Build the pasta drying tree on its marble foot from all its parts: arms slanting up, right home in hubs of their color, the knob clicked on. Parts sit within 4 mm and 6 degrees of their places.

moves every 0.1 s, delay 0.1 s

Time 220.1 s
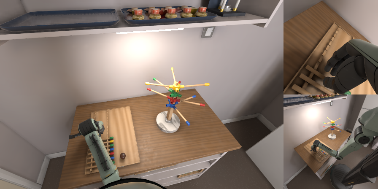C543 R427694351503599484480516597013t520540648i530572650m508572650r487548580e479666266 E489543

hold
R500505500
R500510499
R500511499
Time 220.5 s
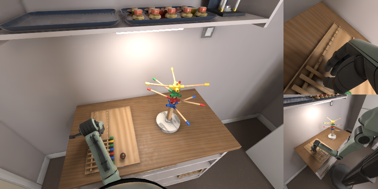C543 R427696351503599484480516597013t520540648i530572650m508572650r487548580e480667265 E489543

R500508500
R500507500
R500506500
R500504500
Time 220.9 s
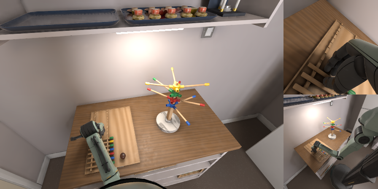C543 R427699351503599484480516597013t520540648i530572650m508572650r487548580e481667264 E489543

hold
Rt500501500
Rt500499500i500498500m500499500
Ri500495500m500496500
